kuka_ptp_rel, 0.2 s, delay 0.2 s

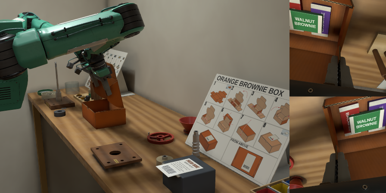R joints 104 5 -109 104 -99 72 103, 524 81 160, 31 0 -95, 5 100 1, 2. L joints 110 58 -120 124 -106 66 68, 536 274 162, 32 0 -95, 1 100 0, 2. Torso joints 714. Base. Camera -32 -1345 521, 45 86 -24, 88 -47 -3

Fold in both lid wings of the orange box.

R: PTP_REL {A1 -0.03, A2 -2.44, A3 -2.98, A4 3.33, A5 -8.55, A6 2.09, A7 7.99}
R: GRIP(4.1)
L: PTP_REL {A1 -3.59, A2 2.06, A3 -1.05, A4 4.09, A5 -14.41, A6 -0.19, A7 7.14}
L: GRIP(4.1)
SET_torso({t1 1.4})
